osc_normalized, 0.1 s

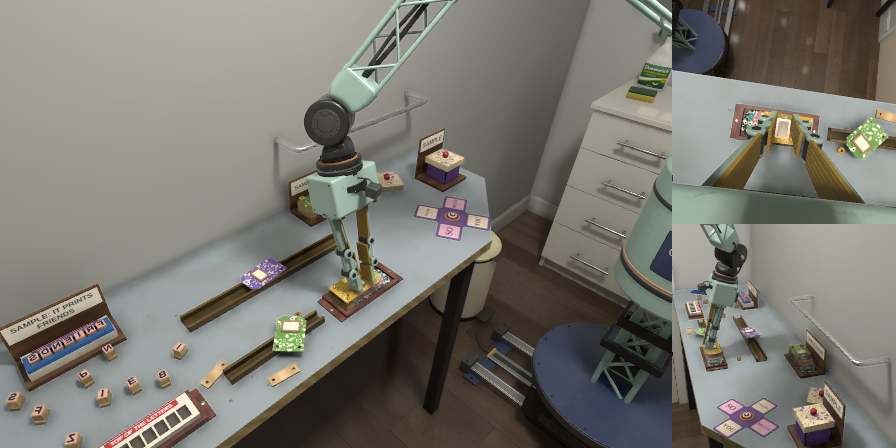R 710 -474 63, 1 29 -96, 100 -1 0, 27. Camera 1249 4 726, -56 -58 -59, -72 69 1

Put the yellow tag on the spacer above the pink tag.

[0.000, 0.000, -0.011, 0.000, 0.000, 0.000, 0.72]
